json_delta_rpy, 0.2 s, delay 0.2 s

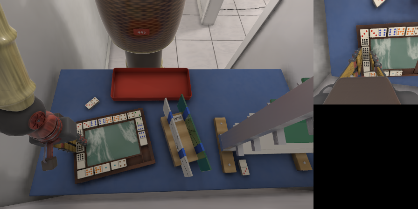R 596 -224 799, 1 0 -100, -19 98 0, 24. Base. Camera 719 15 1374, -41 5 -91, 5 100 4

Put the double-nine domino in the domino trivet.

{"arm": {"grip": 0.30}}
